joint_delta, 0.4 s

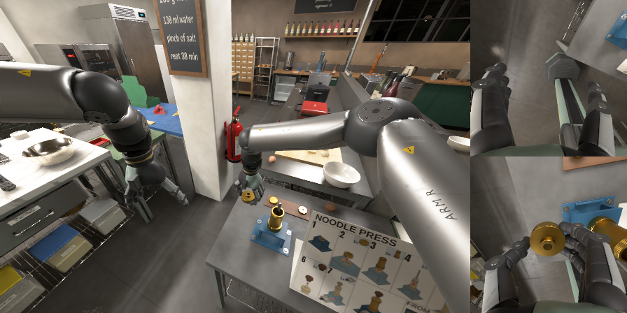R joints 111 1 -128 77 -58 28 -79, 591 -11 176, 0 0 -100, -39 -92 0, 52, tips 0 -37 145, 23 25 146, 0 33 147, -23 24 146. L joints -31 134 49 128 -72 33 -107, 415 253 344, 0 0 -100, 0 -100 0, 126, tips 0 76 145, 23 -74 147, 0 -74 147, -23 -74 147. Torso joints 773. Base. Camera 143 10 715, 80 7 -59, 8 -100 0

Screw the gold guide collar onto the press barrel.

R643605491672504543006485t500511498i500495499m500491499r500496499 L500500500500500500500500 B500500500
